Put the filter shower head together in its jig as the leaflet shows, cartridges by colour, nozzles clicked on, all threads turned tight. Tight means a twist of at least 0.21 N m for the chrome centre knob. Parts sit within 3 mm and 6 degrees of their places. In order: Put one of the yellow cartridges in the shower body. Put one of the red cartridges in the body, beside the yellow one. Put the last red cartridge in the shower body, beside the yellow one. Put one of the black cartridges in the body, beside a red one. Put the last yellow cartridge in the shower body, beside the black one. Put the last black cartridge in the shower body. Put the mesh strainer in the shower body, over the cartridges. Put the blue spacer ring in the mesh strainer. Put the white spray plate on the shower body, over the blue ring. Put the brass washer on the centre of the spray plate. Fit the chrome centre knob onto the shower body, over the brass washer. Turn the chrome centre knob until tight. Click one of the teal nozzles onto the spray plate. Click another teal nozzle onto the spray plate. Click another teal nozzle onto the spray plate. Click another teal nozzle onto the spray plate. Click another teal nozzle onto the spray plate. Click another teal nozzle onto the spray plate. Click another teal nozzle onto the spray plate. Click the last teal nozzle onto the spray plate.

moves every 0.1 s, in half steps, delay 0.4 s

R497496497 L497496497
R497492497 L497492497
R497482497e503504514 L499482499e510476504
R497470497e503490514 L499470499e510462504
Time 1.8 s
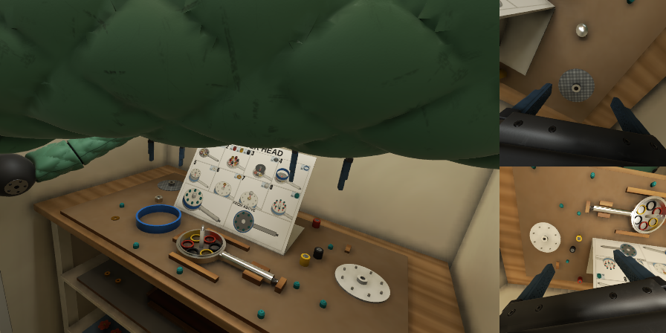C519 R551559406500600500401500515110e559489280 L432591504500600500401500515110e348582421

R497456497e503480514 L497456497e510450504
R497448497e503478514 L497448497e512446505
R499444499e505476515 L497444497e513444507
R499452499e505478515 L499452499e512446505
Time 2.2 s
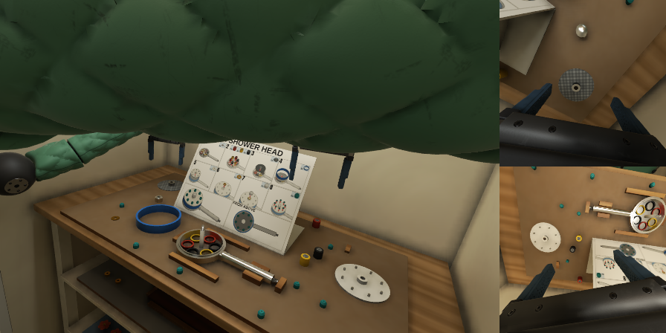C519 R551556406500600500401500515110e559487280 L432588504500600500401500515110e348580421

R497456497e505480515 L499456499e510448504
R497458497e503480514 L499460499e510450504
R497458497e505480515 L497458497e511450502
R497454497e505478515 L497456497e511448502
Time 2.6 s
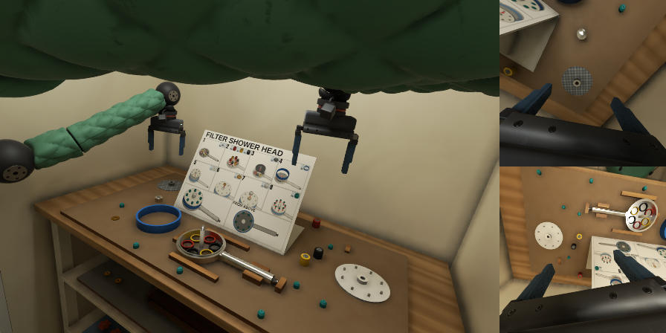C519 R551546406500600500401500515110e559478280 L432578504500600500401500515110e348571421

R497454497e505476515 L497454497e510446504
R497456497e505476515 L497456497e510448504
R499454499e505478515 L497454497e512446505
R499456499e505480515 L499456499e512446505
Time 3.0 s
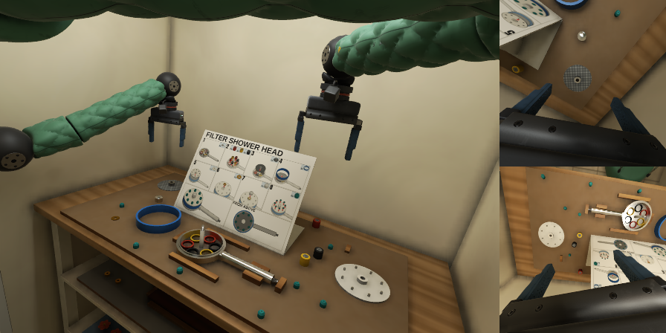C519 R551537406500600500401500515110e559469280 L432570504500600500401500515110e348562421

R497456497e505478515 L499458499e512446505
R497456497e505478515 L499458499e510446504
R497462497e505478515 L497462497e510450501
R497474497e505486518 L497474497e510458501
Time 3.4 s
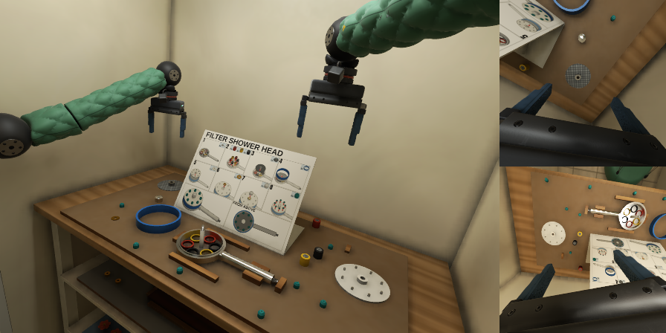C519 R551528406500600500401500515110e559461280 L432561504500600500401500515110e348553421

L497488497
hold
hold
hold
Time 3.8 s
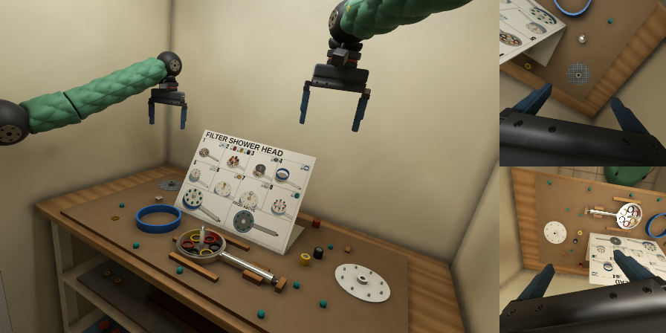C519 R551521406500600500401500515110e559452280 L432554504500600500401500515110e348545421

hold
R494494500500500500460 L497496492501500499500
R485496511501502499460 L502504474504496496500
R473500524501506499460 L505516456508490491500
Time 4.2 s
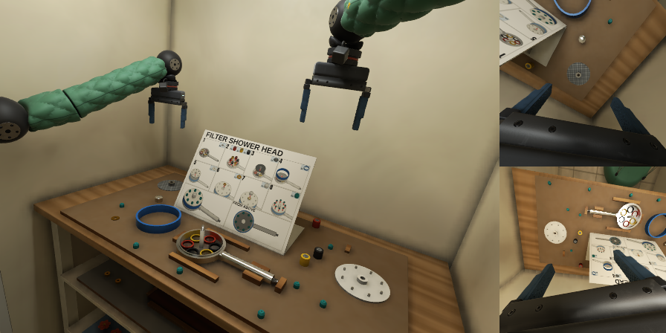C519 R552522406500600500401500515110e559452280 L432554504500600500401500515110e348545421

R458508543500510500460 L507536436512484487500
R449514556500512500460 L505550423516482482500
R442516563500512500500 L500560421520482478500
R440514565500512500500 L493558425522482476500
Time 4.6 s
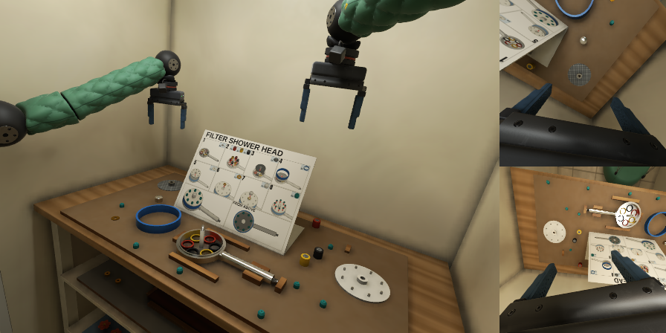C519 R549522409500600500401500517080e560455282 L433556500503600503401503512110e347550417

R440514565501514499500 L489550433522484474500
R439514566501514499500 L490542434522486474500
R440514565500514500500 L489534435522486474500
R440516565500514500500 L490528440520486472500
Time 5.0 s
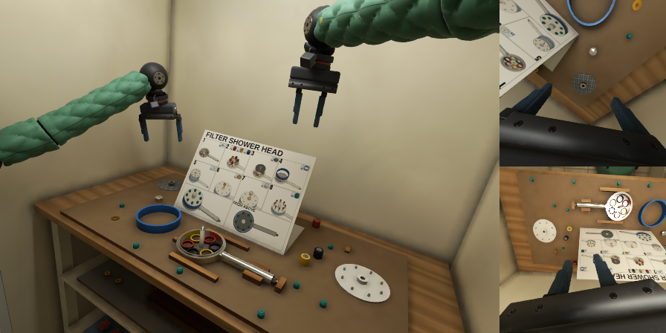C519 R538525422500600500403500526040e561473297 L433568484516597518401517500110e340571398

R442516563500514500500 L492514452520486472500
R442516566501512499500 L493498466521486471500
R443516565501512499500 L493472496523486472500
R446514559500512500500 L488450522522486474500
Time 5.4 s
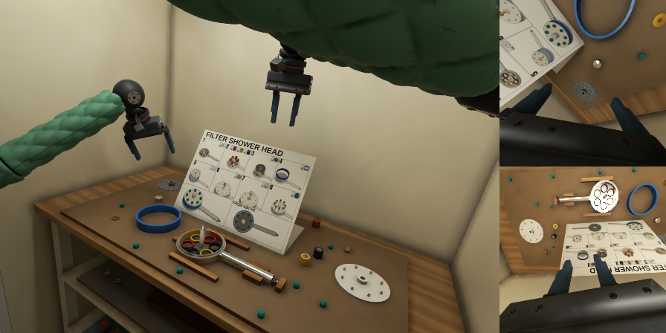C519 R526529436500600500407500536040e559490315 L432576471532588535407536494110e330586376

R454510550500510500500 L480430533523484475500
R465506538501508499500 L470420530524484476500
R474502522 L457406517526482478500
R484500512500504500500 L448400504525484479500
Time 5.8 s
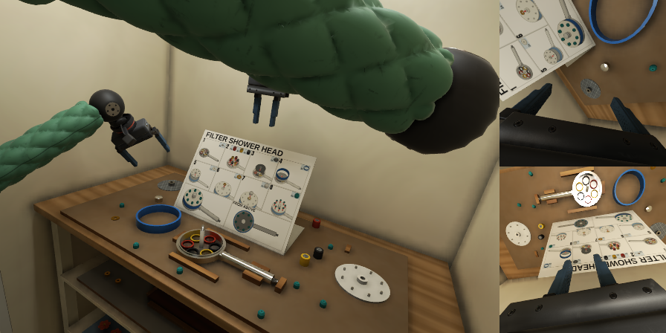C519 R514533450500600500410500544040e553501332 L430571469544574552417555492110e326592364

L444396492525484482500
L443402485522486485500
L445402477523488486500
L446404472522490488500
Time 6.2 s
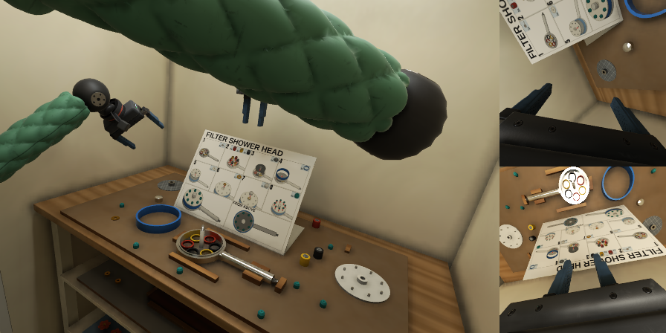C519 R509535456500600500412500548040e550505340 L422553474547555569428569493110e324593359

L451404468518492489500
L453400465518494489500
L459400462518494492500
L464400462515496492500
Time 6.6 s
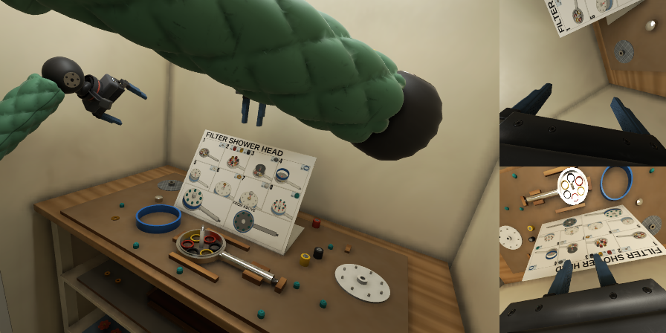C519 R509535456500600500412500548040e550505340 L411533470545539580436577499110e323595354

L474410463511496494500
R497496497 L483428471508498494500
L489458482
hold
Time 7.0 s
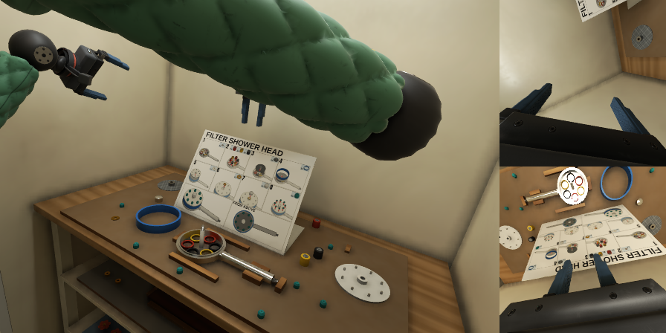C519 R509535457500600500412500548040e550505340 L402512462544526586441581506110e325595354

L497498497
hold
Le502496510 B501499501
B506495509
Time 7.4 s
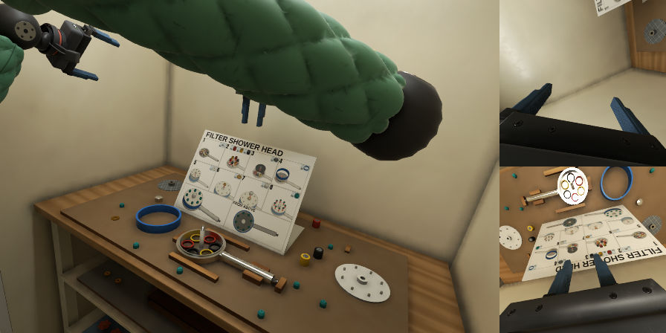C519 R509535456500600500412500548040e550506340 L400503458544522587443582508110e328594355

B514487521
B522480533
R503504508500500500500 B526476540
B528476542
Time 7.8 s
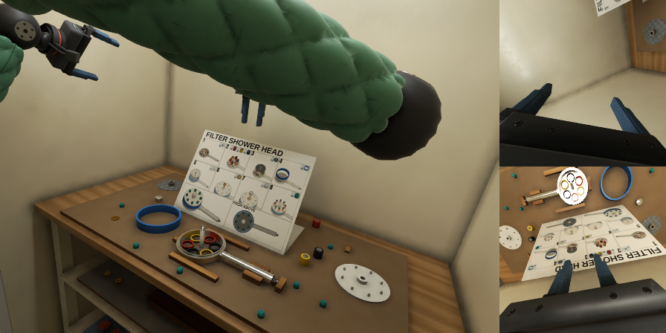C519 R508535458500600500412500547040e550506342 L399503459543521588443582508110e328594356

B525478538
B519483529
B509491515
hold
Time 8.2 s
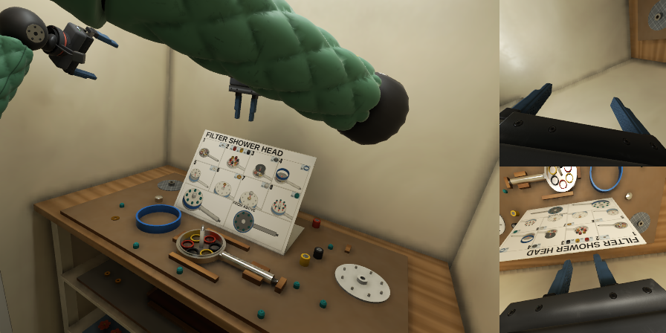C519 R501536483500600500407500538040e554506372 L393504473533522592442582501110e332594361

hold
hold
hold
hold
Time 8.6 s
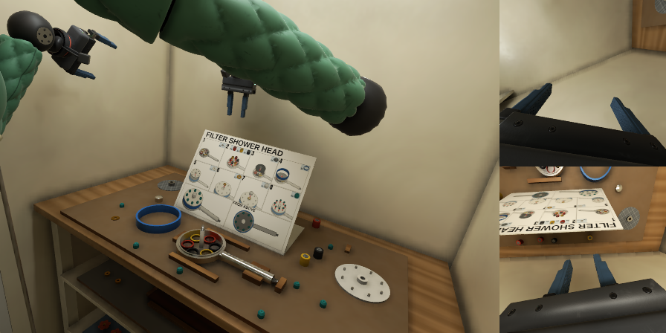C519 R495535494500600500405500533040e555505385 L388503477529522593442582498110e333594363

R503506508
hold
hold
hold
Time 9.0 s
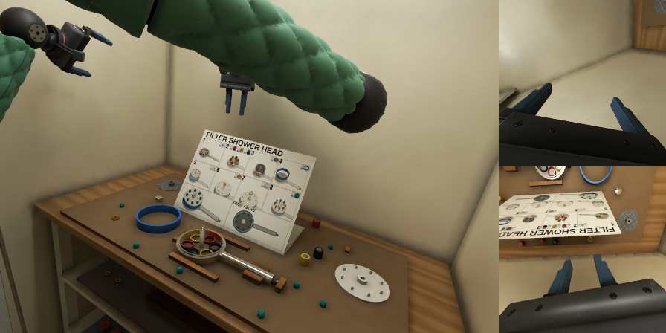C519 R494535493500600500405500533040e554506386 L387503477529522593443582499110e334594363

hold
hold
Re502482509
Re509462505
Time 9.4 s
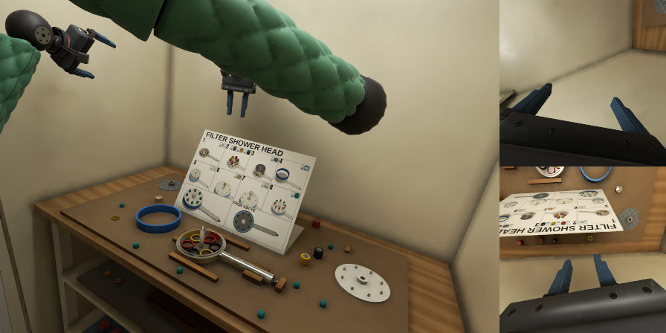C519 R495535493500600500405500533040e555505385 L388503477529522593443582499110e334594363

Re511458504
Re508460507
Re508462507
Re506460508
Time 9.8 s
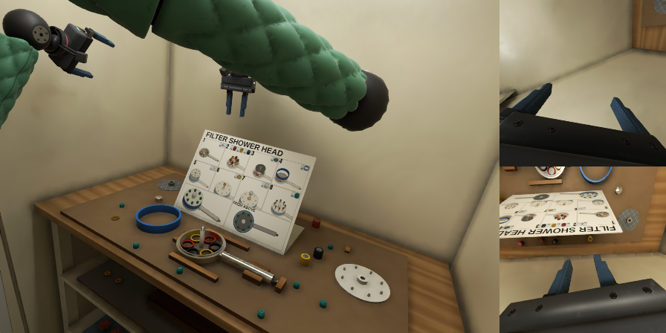C519 R495535494500600500405500533040e556501385 L388503477529522593443582499110e334594363

Re505466506
Re503464508
Re502468509
Re500470510
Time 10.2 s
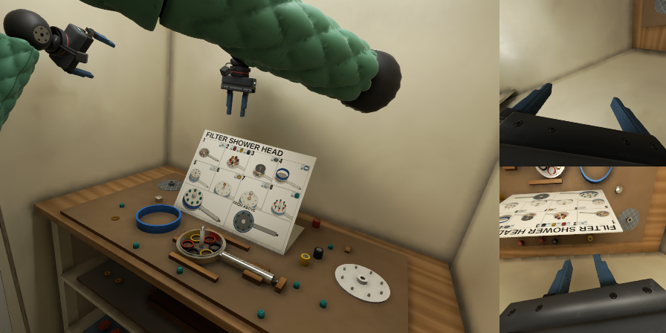C519 R495535493500600500405500532040e559492385 L388503477529522593443582499110e334594363

Re500468510
Re499470511
Re497472512
Re499472508
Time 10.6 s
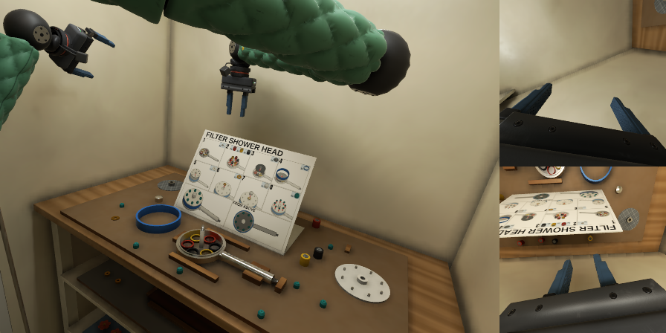C519 R495535494500600500405500533040e560484385 L388503477529522593443582499110e334594363

Re499470508
Re495472514
Re497472510
Re497468510
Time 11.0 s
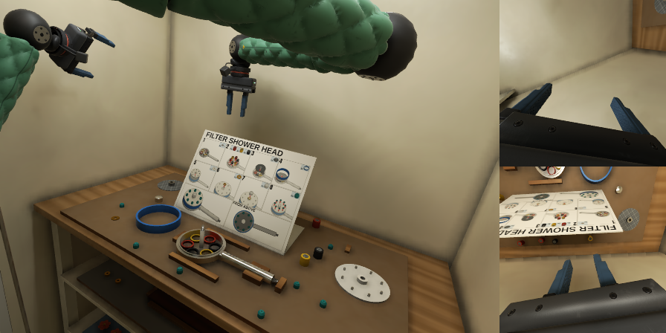C519 R495535493500600500405500533040e561477386 L388503477529522593443582499110e334594363

Re496470511
Re495470514
Re493470513 Le503500508
Re493472513
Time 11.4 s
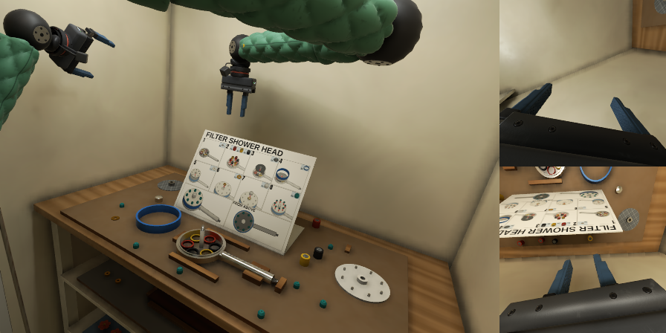C519 R495535494500600500405500533040e561470386 L388503477529522593443582499110e334594363

Re493468513 Le502490503
Re491466515
Re491470515
Re489468516
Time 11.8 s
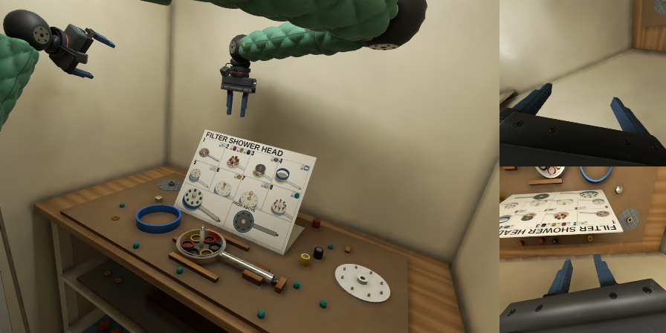C519 R495535493500600500405500533040e561463387 L388503477529522593443582499110e333594363

Re489466516
Re488468517
R498496497e486464518
Re485464519
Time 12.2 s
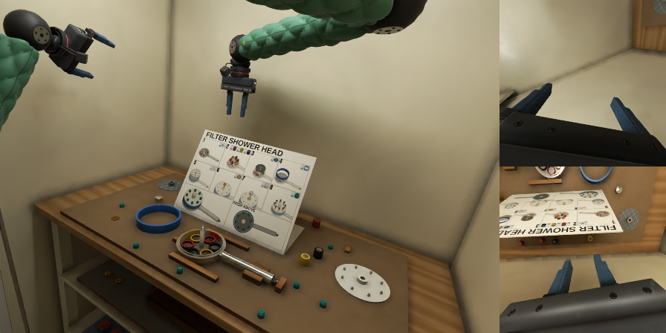C519 R495535494500600500405500533040e560455388 L388503477529522593443582499110e334594363

Re485460517
Re483460518
Re482460519
Re482464519
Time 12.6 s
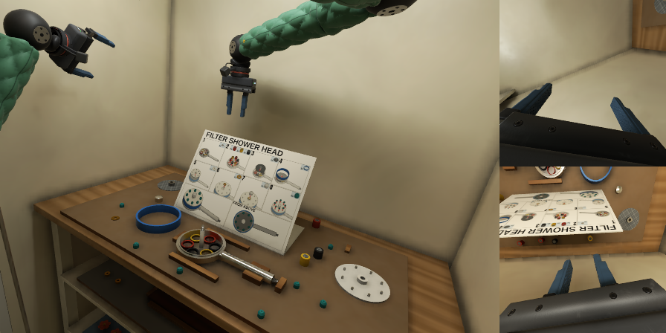C519 R495535494500600500405500533040e559447389 L388503477529522593443582499110e334594363

hold
hold
hold
R488504504500502500500e491514522
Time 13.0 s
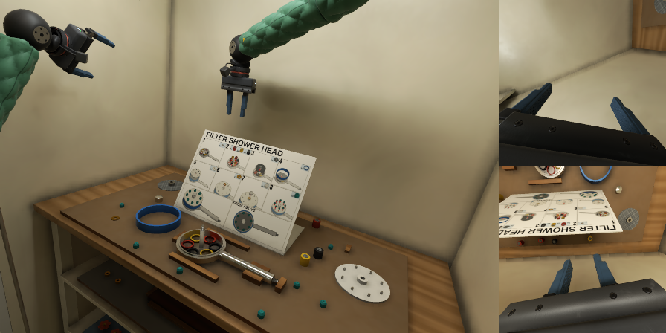C519 R495535494500600500405500533040e556439390 L388503477529522593443582499110e334594363

R475514514500506500500e485526537
R455532530498510501500
R437546543498514501500e455528580
R431558548500516500500e450544586
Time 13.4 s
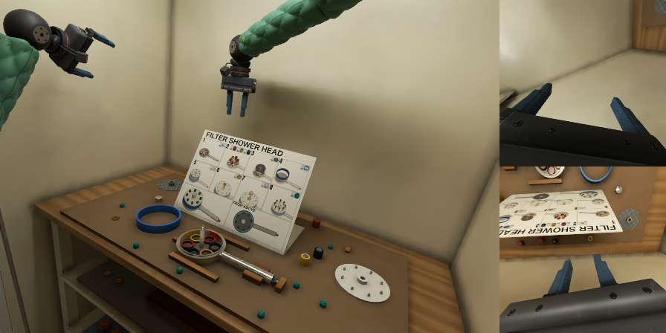C519 R494536494500600500406500533040e556439391 L388503477529522593443582499110e334594363

R439564545500516500500e451542578
R446572541498514501500e446536577
R450586543498514501500e436544584
R460602540500512500500e437554579
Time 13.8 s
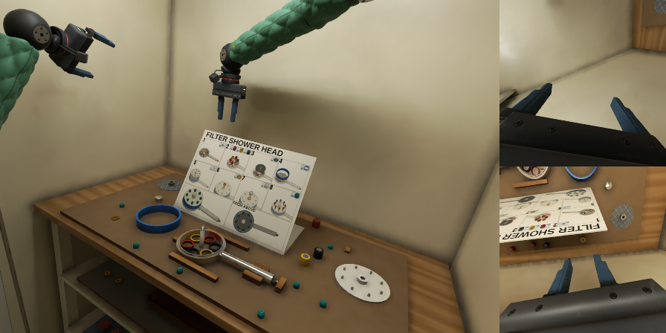C519 R483545503500600499409500542040e549445404 L387503477528522593443582498110e334594363

R474608535501508502500e444560565
R485614529501506502500e447566559
R491618527500504500500
R499612521500504500500
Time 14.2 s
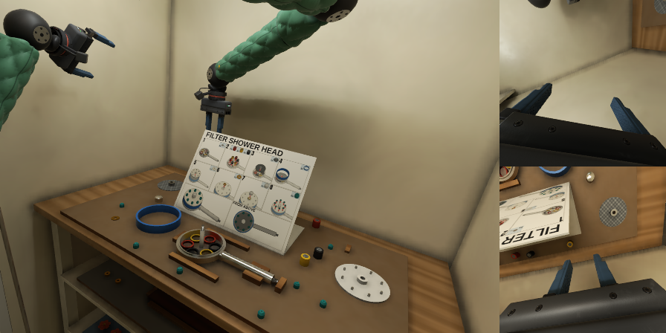C519 R473564512499600497414501551040e538452419 L388503477529522593443582499110e334594363

R508610514500506500500
R523594500500506503500
R536574485497504502500e488558507
R552552470495502504500e507542490
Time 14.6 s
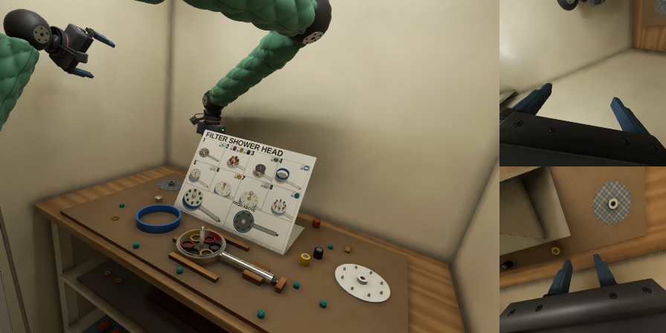C519 R471589518498600496416501554040e529465429 L388503477529522593443582499110e334594363

R559524459495500504500e521524479
R563508454495500504500
R553500457495500504500
R539500465
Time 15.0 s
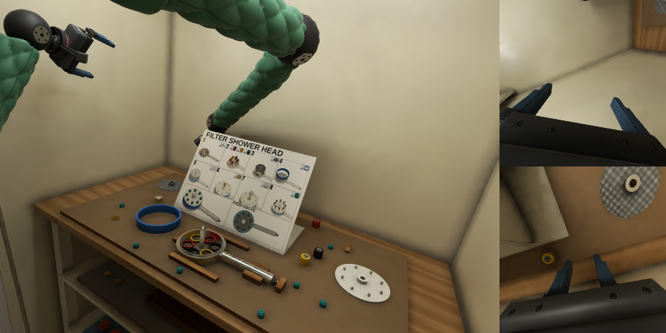C519 R480607516496600493417500556040e528475429 L388503477529522593443582499110e334594363

R525500476498500501500
R512500486
hold
hold
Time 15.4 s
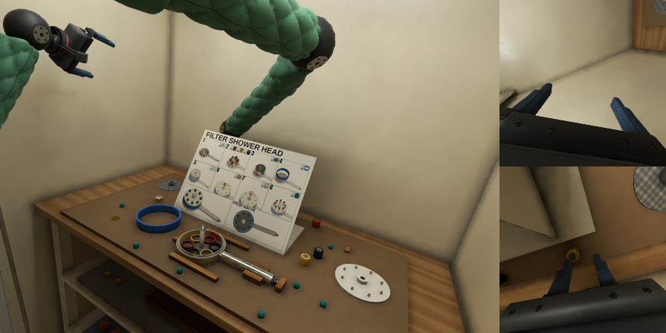C519 R490608508493599491417500556040e536476421 L388503477529522593443582499110e334594363

hold
hold
hold
R498494497
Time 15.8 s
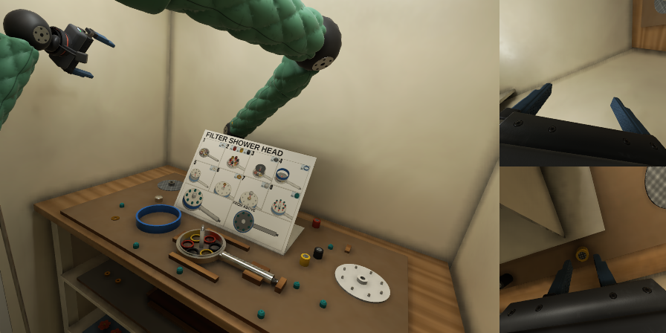C519 R492609507493599490417500556040e537476420 L387503477529522593443582499110e334594363

R496492495
R498492497
R498494497
hold
hold
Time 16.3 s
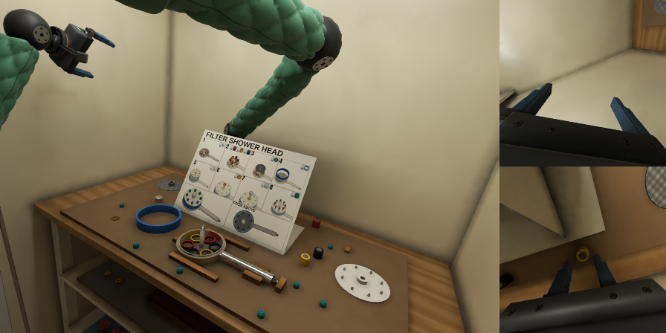C519 R492608507493599490417500556040e538476420 L388503477529522593443582499110e334594363

R495506494498500501500
R493518490497500502500
R493522490
R495516494497500500500
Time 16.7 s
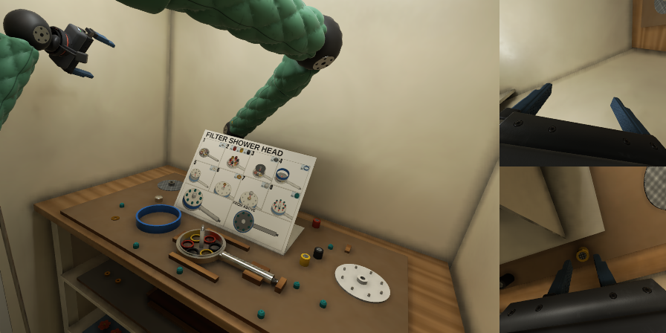C519 R491608507493599490417500556040e538476420 L388503477529522593443582499110e334594363

R496506495
hold
hold
R499496496500500500481
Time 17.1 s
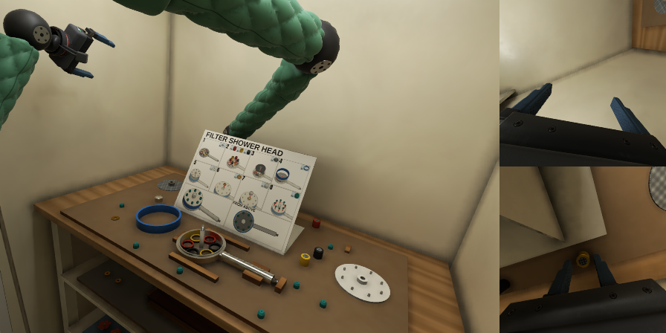C519 R490612505492599488417500556040e536479421 L388503477529522593443582499110e334594363

hold
hold
hold
hold
hold
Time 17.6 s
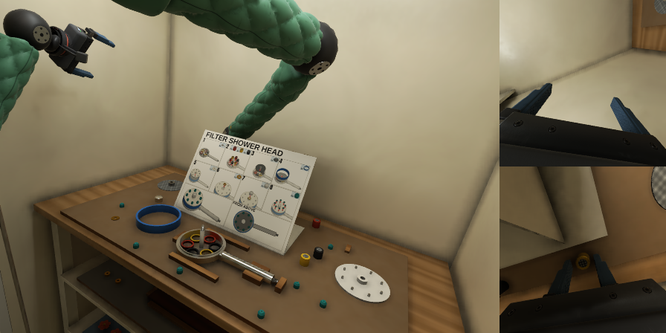C519 R490613505492599488417500556040e536479421 L388503477529522593443582499110e334594363

R499496498502500499495
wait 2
R494484505
R484474515503498500500
R460472530503494500500e466500534
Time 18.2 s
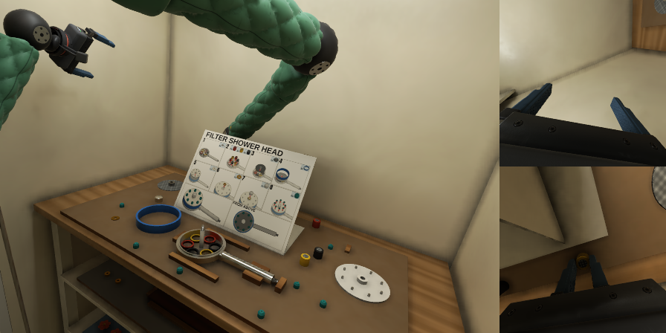C519 R490613505492599488417500556025e536479421 L388503477529522593443582499110e334594363

R441478538502488499500
R424480543499486498500
R420484537499486498500
R417482523500486500500
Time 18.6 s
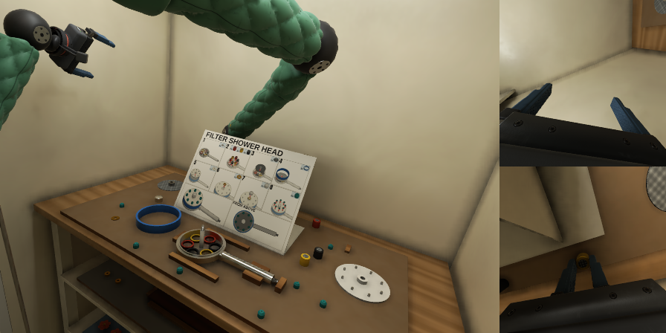C519 R488610507492599489417500555025e534477423 L388503477529522593443582499110e334594363

R413478509501486502500e451502538
R410476488501480502500
R407472468500474500500
R406470441500470500500
